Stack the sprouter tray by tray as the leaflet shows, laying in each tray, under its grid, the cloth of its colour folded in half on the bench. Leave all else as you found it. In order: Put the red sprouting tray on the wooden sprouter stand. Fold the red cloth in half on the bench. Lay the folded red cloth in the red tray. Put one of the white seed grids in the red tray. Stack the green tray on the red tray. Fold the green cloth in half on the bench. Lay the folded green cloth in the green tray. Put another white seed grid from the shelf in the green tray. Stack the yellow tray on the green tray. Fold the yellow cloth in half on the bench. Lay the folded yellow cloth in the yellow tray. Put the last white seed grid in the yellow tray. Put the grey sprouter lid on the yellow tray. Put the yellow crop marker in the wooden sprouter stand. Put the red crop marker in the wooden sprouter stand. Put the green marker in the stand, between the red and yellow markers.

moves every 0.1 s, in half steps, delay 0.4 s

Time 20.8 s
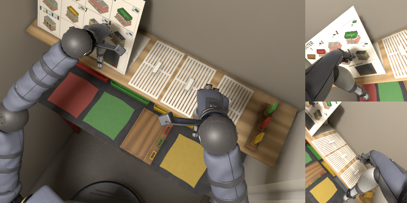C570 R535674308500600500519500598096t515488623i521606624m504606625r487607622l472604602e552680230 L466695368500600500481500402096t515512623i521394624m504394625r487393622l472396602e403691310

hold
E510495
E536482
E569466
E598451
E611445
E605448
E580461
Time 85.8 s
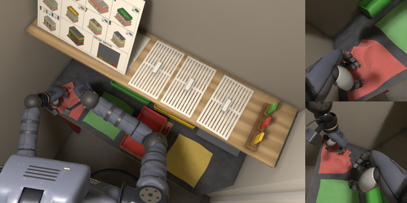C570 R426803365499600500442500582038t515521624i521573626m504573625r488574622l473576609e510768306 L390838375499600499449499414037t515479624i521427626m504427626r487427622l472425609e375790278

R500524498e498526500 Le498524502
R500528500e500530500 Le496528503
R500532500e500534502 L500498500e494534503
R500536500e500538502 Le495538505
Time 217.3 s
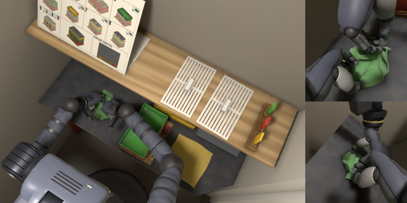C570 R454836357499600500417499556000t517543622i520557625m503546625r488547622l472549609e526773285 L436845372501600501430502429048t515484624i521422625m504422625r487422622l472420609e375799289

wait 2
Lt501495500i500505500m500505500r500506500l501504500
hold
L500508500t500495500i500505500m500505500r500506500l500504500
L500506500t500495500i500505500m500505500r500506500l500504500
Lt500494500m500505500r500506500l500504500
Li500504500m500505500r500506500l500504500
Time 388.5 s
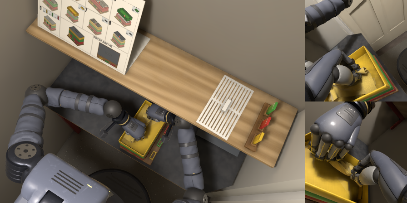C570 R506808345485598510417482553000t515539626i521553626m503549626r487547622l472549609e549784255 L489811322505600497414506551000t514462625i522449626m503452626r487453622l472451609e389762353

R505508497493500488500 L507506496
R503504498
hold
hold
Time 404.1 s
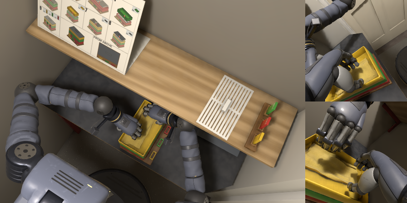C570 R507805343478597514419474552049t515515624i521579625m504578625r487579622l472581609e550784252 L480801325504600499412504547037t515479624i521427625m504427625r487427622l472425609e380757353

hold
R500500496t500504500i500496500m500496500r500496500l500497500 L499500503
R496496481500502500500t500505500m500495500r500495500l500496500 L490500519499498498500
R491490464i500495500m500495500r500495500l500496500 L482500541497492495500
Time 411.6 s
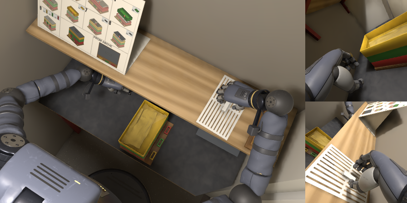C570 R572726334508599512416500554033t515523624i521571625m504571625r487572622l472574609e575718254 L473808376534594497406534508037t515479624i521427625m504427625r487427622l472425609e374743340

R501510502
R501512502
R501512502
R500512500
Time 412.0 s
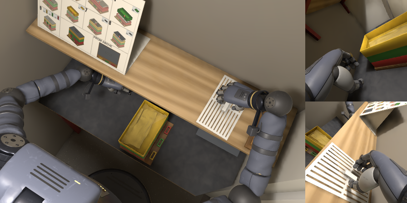C570 R573729334508599512416500554033t515523624i521571625m504571625r487572622l472574609e575719253 L473808376534594497406534508037t515479624i521427625m504427625r487427622l472425609e374743340

R500512500
R500510500
R500510500
R500510500
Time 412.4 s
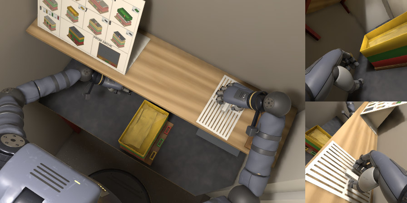C570 R573731335508599512416500554033t515523624i521571625m504571625r487572622l472574609e575720253 L473808376534594497406534508037t515479624i521427625m504427625r487427622l472425609e374743340

R500508500
R500504500
hold
hold
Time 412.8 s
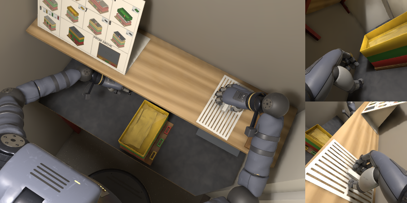C570 R573734335508599512416500554033t515523624i521571625m504571625r487572622l472574609e575721252 L473808376534594497406534508037t515479624i521427625m504427625r487427622l472425609e374743340

Rt500505500i500497500m500495500r500495500l500495500
hold
Rm500495500r500495500l501495500
Rt500504500i500496500m500495500r500495500l501494500
Rt500504500m500495500r500495500l500494500
Ri500496500m500495500r500495500l500495500
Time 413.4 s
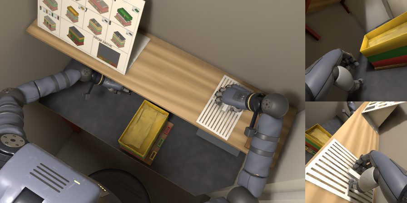C570 R573734335508599512416500554032t515523624i521570625m504571625r487571622l472573609e575721252 L473808376534594497406534508037t515479624i521427625m504427625r487427622l472425609e374743340

Rt500504500i500496500m500495500r500495500l500494500
Rt500504500i501496500m500495500r500495500l500494500
Rt500504500i501496500m500495500r500495500l500494500
Rt500499500i500496500m500499500r500495500l500494500
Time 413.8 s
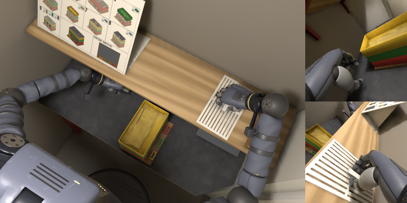C570 R573734335508599512416500554021t515529624i521567625m504564625r487564622l473565609e575721252 L473808376534594497406534508037t515479624i521427625m504427625r487427622l472425609e374743340

Ri500496500m500500499r500495500l500494500
Ri500495500r500497500
Ri500495500r501500500
Ri500495500
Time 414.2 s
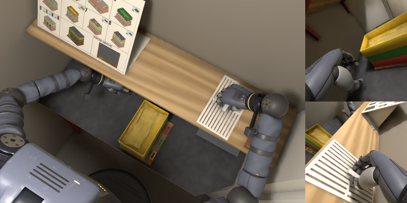C570 R573734335508599512416500554014t515533625i521563625m504559626r487558622l472558610e575721252 L473808376534594497406534508037t515479624i521427625m504427625r487427622l472425609e374743340

Ri500495500
Rt500505499i500498499r500499499l500503500
Rt501513497i500495498m500498500r500498499
Rt502520493i499492496m500496498
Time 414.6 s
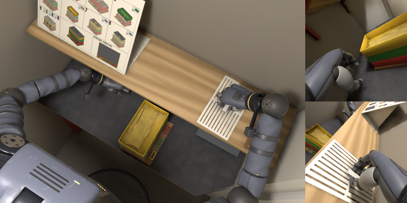C570 R573734335508599512416500554013t515530625i521558625m504559625r487555622l472553610e575721252 L473808376534594497406534508037t515479624i521427625m504427625r487427622l472425609e374743340

R502504499t502521493i499490496m500496498
Rt502521493i499488496m500495498r500498499l500499500
hold
Rt502520493
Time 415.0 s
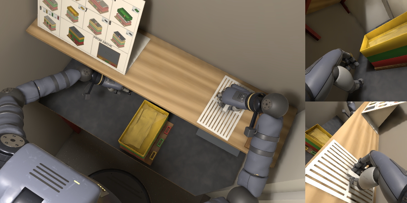C570 R573734335508599512416500554012t515531625i521557626m504559625r488555621l472554609e575721252 L473808376534594497406534508037t515479624i521427625m504427625r487427622l472425609e374743340

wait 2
R500496500
R500488500
R497476502
R491468501
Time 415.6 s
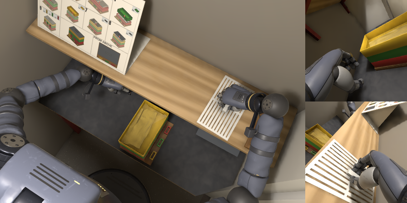C570 R573734335508599512416500554009t515533624i521557626m504558625r488554621l472554609e575721252 L473808376534594497406534508037t515479624i521427625m504427625r487427622l472425609e374743340

R483468498500498500500
R476474495t501513496i499490496m501497499r500500501
R473480493
R471486489
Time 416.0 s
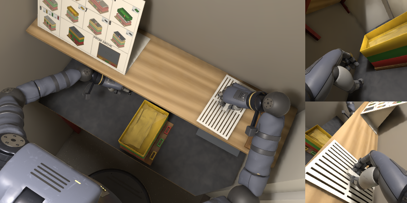C570 R573731335508599512416500554009t515534624i521557626m504558625r488554621l472554609e575720253 L473808376534594497406534508037t515479624i521427625m504427625r487427622l472425609e374743340

R474492492r500498499
R481496495
R491498496
hold
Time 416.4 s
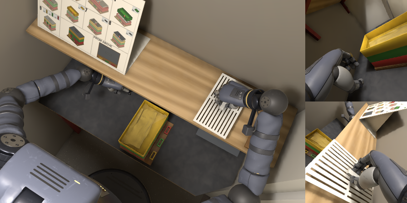C570 R568726334508599512415500553009t515533624i521557626m504558625r488554622l472554609e575719254 L473808376534594497406534508037t515479624i521427625m504427625r487427622l472425609e374743340

hold
R500500500500498500500
hold
hold
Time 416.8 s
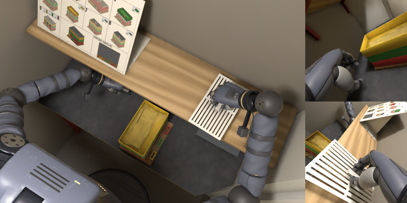C570 R564725333508599512415500553009t515533624i521557626m504558625r488554621l472554609e575720253 L473808376534594497406534508037t515479624i521427625m504427625r487427622l472425609e374743340

R483496494499500503500
R466492485500502504500
R447488476499502505500
R431486468498502508500
R423488466498500508500
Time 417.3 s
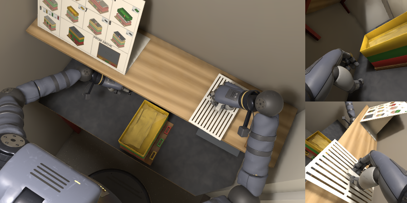C570 R564725333508599512415500552009t515533624i521557626m504558625r488554621l472554609e575720253 L473808376534594497406534508037t515479624i521427625m504427625r487427622l472425609e374743340

R421490467499500510500
R423492466499502510500
R424494465498502508500t500515495m500496498r500499500
R424498465497500506500
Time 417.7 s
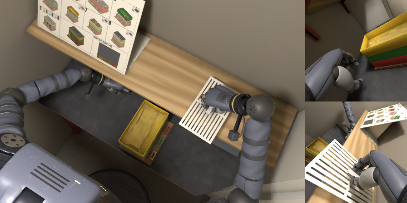C570 R554723328504599511415497553009t515533624i521557626m504558625r488554621l472554609e575722251 L473808376534594497406534508037t515479624i521427625m504427625r487427622l472425609e374743340

R423500463494498506500
R423504463493496504500
R425504462494496501500
R426506460496498500500
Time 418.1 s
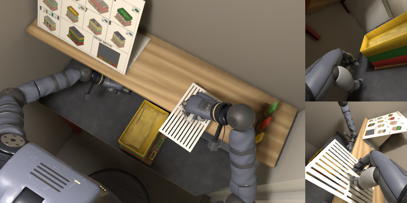C570 R537721321498599510416493554009t515533624i521557626m504558625r488554621l472554609e574726249 L473808376534594497406534508037t515479624i521427625m504427625r487427622l472425609e374743340

R426510460496498500500
R424512461494496501500
R424516465494496501500
R427526478494496501500
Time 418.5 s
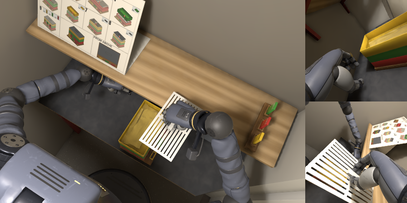C570 R520722313495600506415493553009t515533624i521557626m504558625r487554622l472554609e573728250 L473808376534594497406534508037t515479624i521427625m504427625r487427622l472425609e374743340

R432538491494496501500
R444554500497496502500
R459568505499498503500t501516495i500489496r500498499
R471578505502498503500t501518494i500488495m500495498
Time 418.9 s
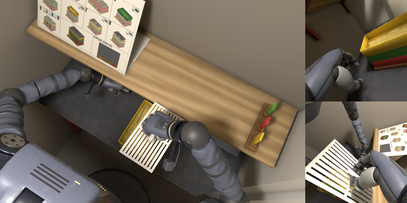C570 R504724304495600502414495551009t515533624i521557626m504558625r487554622l472554609e570730253 L473808376534594497406534508037t515479624i521427625m504427625r487427622l472425609e374743340

R478580506t501519493i500487495r501497499
R482582506502500503500
R485582506
R491584508504500500500
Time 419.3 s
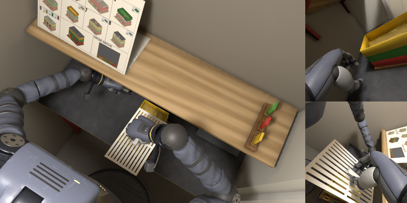C570 R492736304494600499413496549009t515533624i521557626m504558625r487554621l472554609e565737256 L473808376534594497406534508037t515479624i521427625m504427625r487427622l472425609e374743340

R493584508508500498500
R497584511509502495500
R498582517509502495500
R500580523507502496500
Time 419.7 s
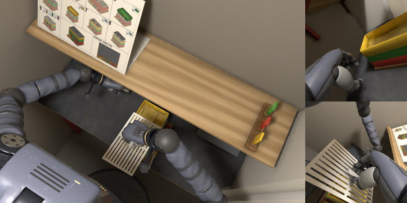C570 R487753305492600500413493549009t515533624i522557626m504558625r488554622l472554609e561747247 L473808376534594497406534508037t515479624i521427625m504427625r487427622l472425609e374743340

R502578527507502496500
R505576532509502495500
R508574537509502492500
R514566545507502492500
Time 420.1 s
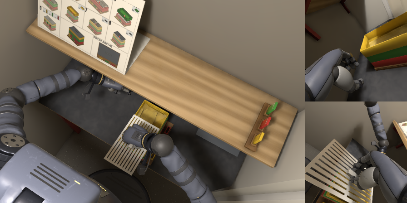C570 R486772308495600505413493549009t515533624i522557626m504558625r488554622l472554609e558753239 L473808376534594497406534508037t515479624i521427625m504427625r487427622l472425609e374743340

R524556553504502491500
R532546563504500491500
R534538563502500492500
R528526553
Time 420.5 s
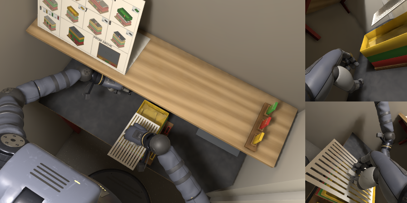C570 R487788315499599510413494550009t515533624i522557626m504558625r488554622l472554609e554757237 L473808376534594497406534508037t515479624i521427625m504427625r487427622l472425609e374743340

R520514539501500497500
R512506521501500497500
hold
hold
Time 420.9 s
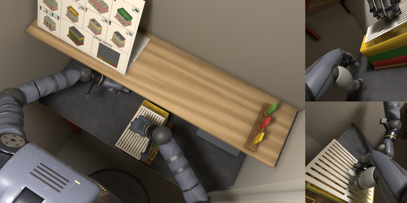C570 R494799328506599512413499550009t515533624i522557626m504558625r488554622l472554609e551757243 L473808376534594497406534508037t515479624i521427625m504427625r487427622l472425609e374743340

hold
hold
R500500500501500502500
R500500500504500502500
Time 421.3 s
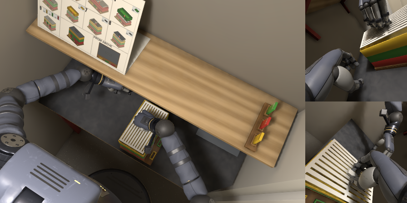C570 R497801333507599512413500550009t515533624i522557626m504558625r488554622l472554609e551757247 L473808376534594497406534508037t515479624i521427625m504427625r487427622l472425609e374743340

R503502501506500503500
R503502501506500503500
R502506499506498503500
R500508500506498503500t502518494i498487495m500495497r500496498
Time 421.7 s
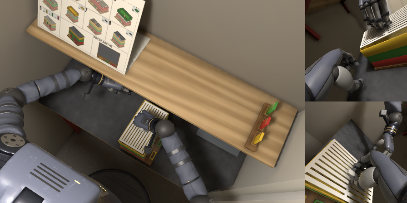C570 R497801333506599513413499550009t515533624i522557626m504558625r488554622l472554609e551757247 L473808376534594497406534508037t515479624i521427625m504427625r487427622l472425609e374743340

R500510500
R500508500
hold
Rt500516495i499488495m500497498r500499499
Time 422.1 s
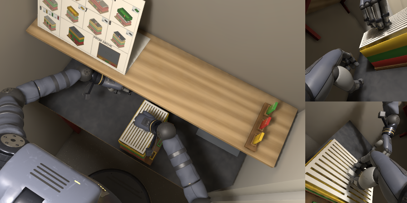C570 R497802333504598518413495549009t515533624i522557626m504558625r488554622l472554609e551757244 L473808376534594497406534508037t515479624i521427625m504427625r487427622l472425609e374743340

Rt499513496i499490496m500498499
hold
R500500500
Rr501499500
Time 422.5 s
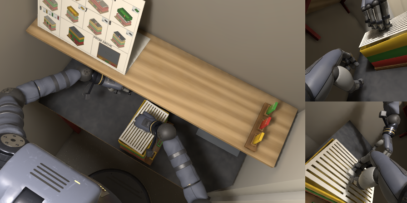C570 R497804334503598519413494549009t516533624i522557626m504557624r488552621l472554609e551758244 L473808376534594497406534508037t515479624i521427625m504427625r487427622l472425609e374743340

R500500500497498499500
R500498500496496498500
R498498501496494498500
R497500499497494499500
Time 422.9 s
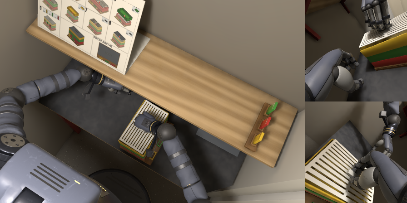C570 R497804334503598519413494549009t516533624i521557625m504557624r487553621l472554609e551758244 L473808376534594497406534508037t515479624i521427625m504427625r487427622l472425609e374743340

R500500500497494499500
R500500500499496498500
R500502500499498498500
hold
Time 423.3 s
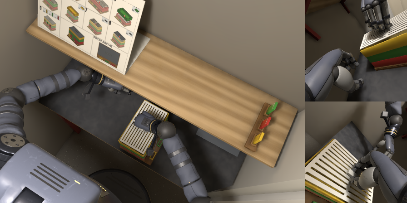C570 R497804334504599516411496546009t515533624i521557625m504557624r488553621l472554609e551757245 L473808376534594497406534508037t515479624i521427625m504427625r487427622l472425609e374743340

hold
hold
Rr501504500l500504500
hold
